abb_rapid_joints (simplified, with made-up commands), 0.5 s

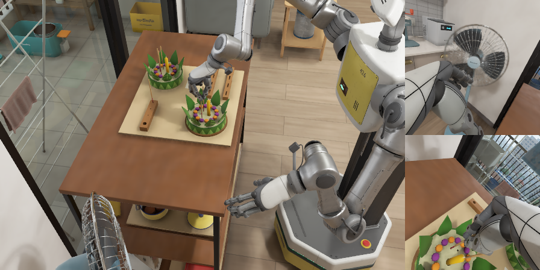R joints 110 62 -116 123 59 -55 101, 644 -172 166, -5 1 -100, 100 -8 -5, 0, tips 17 43 134, 25 54 136, 7 55 135, -10 44 69. L joints 24 24 14 136 25 -100 67, 600 341 229, 50 -53 -68, -78 -62 -9, 104, tips 9 10 133, 25 -112 135, 6 -113 135, -11 -113 131. Torso joints 691. Camera 793 961 1155, -9 -68 -73, -99 16 -3
T_ROB_R: MoveAbsJ [109.6,61.6,-116.4,122.8,58.8,-55.0,101.2], v10, fine, tool0;
T_ROB_R: g_MoveTo 0.0;
T_ROB_R: Set_thumb [17.3,43.4,134.4];
T_ROB_R: Set_index [25.3,54.5,135.7];
T_ROB_R: Set_middle [7.2,54.9,135.4];
T_ROB_R: Set_ring [-10.5,44.1,69.1];
T_ROB_L: MoveAbsJ [24.3,23.6,13.8,136.4,25.1,-100.0,67.3], v10, fine, tool0;
T_ROB_L: g_MoveTo 103.7;
T_ROB_L: Set_thumb [8.8,9.9,133.1];
T_ROB_L: Set_index [24.9,-112.4,134.9];
T_ROB_L: Set_middle [6.5,-112.7,135.3];
T_ROB_L: Set_ring [-11.4,-113.2,131.3];
Set_torso [690.6];

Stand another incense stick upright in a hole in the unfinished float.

T_ROB_R: MoveAbsJ [109.6,61.9,-116.4,123.3,58.5,-55.1,101.3], v10, fine, tool0;
T_ROB_R: g_MoveTo 13.8;
T_ROB_R: Set_thumb [16.3,34.9,134.4];
T_ROB_R: Set_index [26.5,68.3,136.9];
T_ROB_R: Set_middle [7.2,65.9,135.3];
T_ROB_R: Set_ring [-10.4,43.1,71.1];
